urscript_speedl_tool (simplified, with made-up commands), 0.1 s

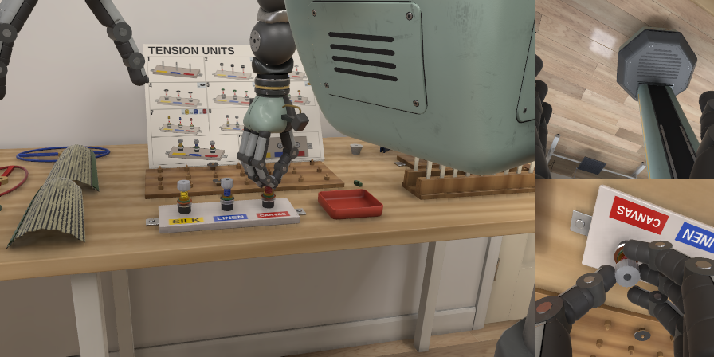R 11 285 808, 0 100 0, -80 0 -59, 16, tips 0 -15 144, 23 8 144, 0 18 147, -23 8 144. L -208 74 515, 0 100 0, 81 0 59, 126, tips 0 76 145, 23 -74 147, 0 -74 147, -23 -74 147. Base. Camera 356, 1 34 94, 100 -2 0

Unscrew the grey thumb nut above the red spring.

right: speedl(in_tool([-0.004, 0.003, -0.005, -0.02, -0.01, -2.10]), a=5)
right: rq_move(253)
right: set_thumb([0.000, 0.000, 0.000])
right: set_index([0.000, 0.000, 0.000])
right: set_middle([0.000, 0.000, 0.000])
right: set_ring([0.000, 0.000, 0.000])
left: speedl(in_tool([0.001, -0.004, 0.001, 0.00, 0.00, 0.00]), a=5)
left: rq_move(0)
left: set_thumb([0.000, 0.000, 0.000])
left: set_index([0.000, 0.000, 0.000])
left: set_middle([0.000, 0.000, 0.000])
left: set_ring([0.000, 0.000, 0.000])
set_base([0.000, 0.000, 0.00])
